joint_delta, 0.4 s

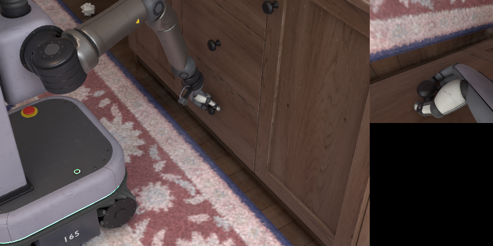R joints 103 -14 2 82 -130 -8 35, 552 -92 186, 52 -58 -63, 4 75 -66, 28, tips 12 11 104, 12 66 105, 5 37 62, -8 34 56. Torso joints 218. Camera -325 -1224 1402, 42 62 -66, 82 -58 -2

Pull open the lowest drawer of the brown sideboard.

R500500500500500500500489t500508500i500492500m500500499r500500500
